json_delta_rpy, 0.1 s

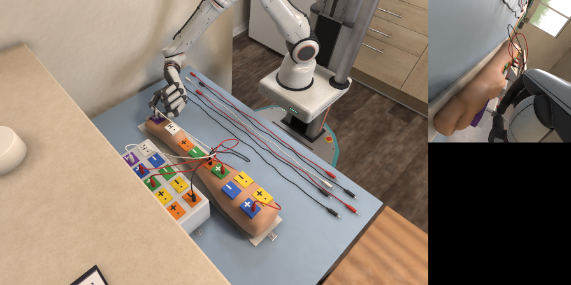R 704 -151 103, 97 16 -17, -16 99 1, 0, tips 26 53 155, 26 78 157, 9 64 88, -14 62 79, -31 60 72. Base. Camera 1013 553 860, -39 -48 -79, -74 67 -3

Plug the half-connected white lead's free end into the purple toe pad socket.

{"arm": {"position": {"x": -0.4, "y": 0.1, "z": -0.6}, "rotation": {"roll": -1.6, "pitch": 1.9, "yaw": 0.0}}}
